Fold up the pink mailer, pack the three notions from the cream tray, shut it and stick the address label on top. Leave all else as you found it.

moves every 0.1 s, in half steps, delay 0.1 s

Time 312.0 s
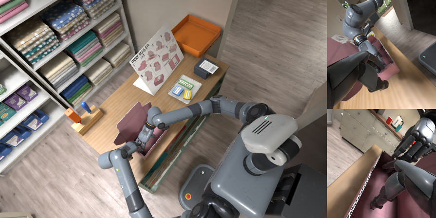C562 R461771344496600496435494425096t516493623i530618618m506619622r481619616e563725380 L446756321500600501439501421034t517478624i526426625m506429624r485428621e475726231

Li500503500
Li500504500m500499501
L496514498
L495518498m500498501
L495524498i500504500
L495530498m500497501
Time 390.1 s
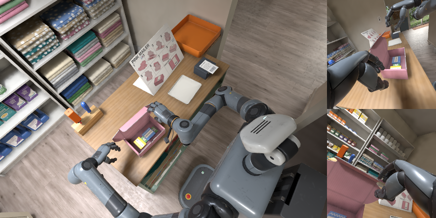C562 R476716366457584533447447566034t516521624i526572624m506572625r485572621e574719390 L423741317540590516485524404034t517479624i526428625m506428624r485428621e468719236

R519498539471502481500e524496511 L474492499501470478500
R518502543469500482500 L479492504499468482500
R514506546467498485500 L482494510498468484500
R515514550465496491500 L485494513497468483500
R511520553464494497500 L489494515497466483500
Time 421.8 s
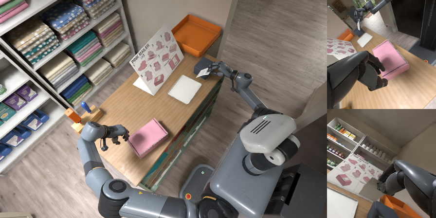C562 R559734445428559535454421540000t517540623i524551625m506553624r487548620e642730342 L430737335494599484424485436022t517473624i525434625m506434624r486434621e455655261

R431488425476484485500r500499500
R431488425473484486500r500501500
R430488427475484487500
R428488426476484485500r500499500
R429490424478486486500r500501500
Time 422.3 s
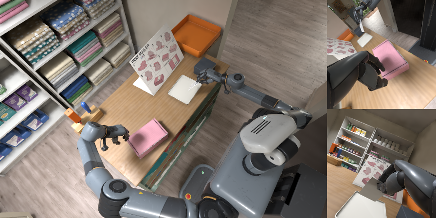C562 R541732426432573512440436548000t517540623i524551625m506553624r487550620e654714352 L430737335494599484424485436022t517473624i525434625m506434624r486434621e455655261

R429492424481490489500
R431494425486494492500r500500501
R429494424492496494500r500501500
R428496421e456436579
R427498419500502500500r500499499e442442581
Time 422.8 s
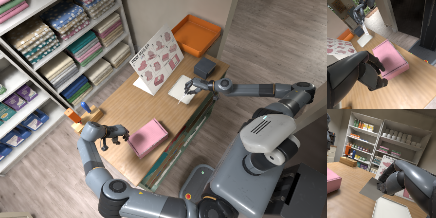C562 R521731405438579497432448551000t517540623i524551625m506553624r487550620e653692373 L430737335494599484424485436022t517473624i525434625m506434624r486434621e455655261

R430498422505506502500r500500501e435470572
R433500426509510504500e433532551
R433504424515514507500e435598528
R431508419521516507500r500498499e422642507
R429508413525518509500e405654488
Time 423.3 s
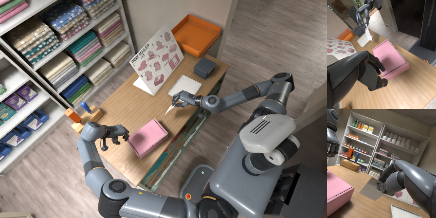C562 R502731386436576509438442553000t517540623i524551625m506553624r487550621e636694389 L430737335493599484424485436022t517473624i525434625m506434624r486434621e455655261

R431510414527518512500e394646468
R433510419527520512500e392626452
R436510423527520512500e390604442
R438510424528520515500e390584437
R437512426528520515500e391566435
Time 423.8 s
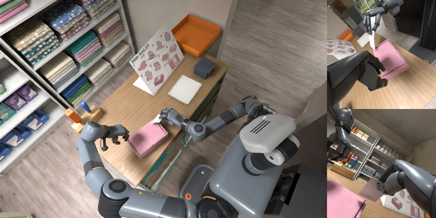C562 R484734366433563540455423546000t517540623i524551625m506553624r487548620e608730380 L430737335494599484424485436022t517473624i525434625m506434624r486434621e455655261

R436512427527520512500e393548432
R438512428527520512500e395532431
R444512433525518513500e406518436
R453510444519514511500
R467506461515510507500
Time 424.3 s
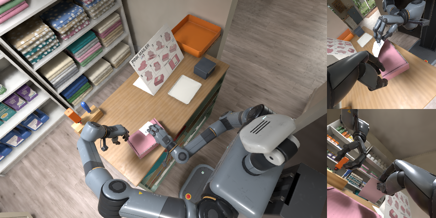C562 R467736348437542566473409531000t517540623i524551625m506553624r487548620e580742362 L430737335494599484424485436022t517473624i525434625m506434624r486434621e455655261

R485502484
hold
hold
R502500501
hold
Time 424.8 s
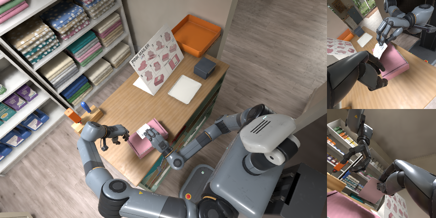C562 R464737345439537570475407528000t517540623i524551625m506553624r487548620e573742357 L430737335494599484424485436022t517473624i525434625m506434624r486434621e455655261

R500502500
R502510501
R504522500
R507526499
R505526498m500495497
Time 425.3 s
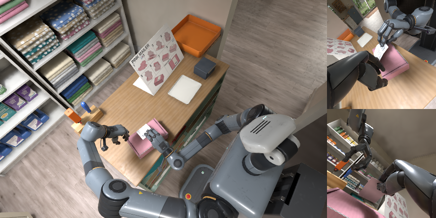C562 R465740345439538569475407528000t517540623i524551625m506553624r487548620e574742357 L430737335494599484424485436022t517473624i525434625m506434624r486434621e455655261

R504526495
R505526494
R505526494
R506524492
R509524491
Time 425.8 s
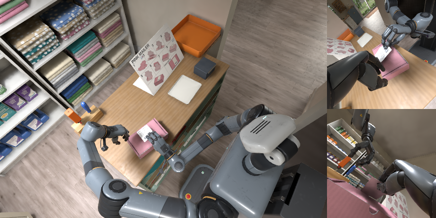C562 R466747344439537570475407528000t517540623i524551625m506553624r487548620e574743355 L430737335494599484424485436022t517473624i525434625m506434624r486434621e455655261

R509524491
R508526493
R506524492
R505514494
hold
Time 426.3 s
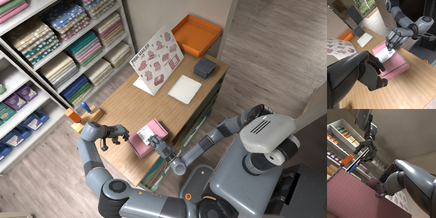C562 R468753341439537570475407528000t517540623i524551625m506553624r487548620e575744353 L430737335494599484424485436022t517473624i525434625m506434624r486434621e455655261

R500500500
hold
L504502502
R498500499 L521512516
R497500501500502500500 L542526534
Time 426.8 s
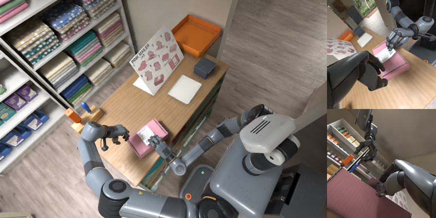C562 R468754341439538570475407528000t517540623i524551625m506553624r487548620e575744353 L432738336494599485425485436022t517473624i525434625m506434624r486434621e455655261

R497500501 L553532544
R497500501 L556534545
R496500500 L555534543
R496500500500502500500 L554534542
L547534537
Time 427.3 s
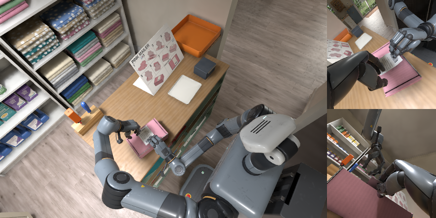C562 R467754341440538570475407528000t517540623i524551625m506553624r487548620e574744352 L445747347494599484424485436022t517473624i525434625m506434624r486434621e456658267

L539534531
L524532520
L511528509
L504524502
L500518500
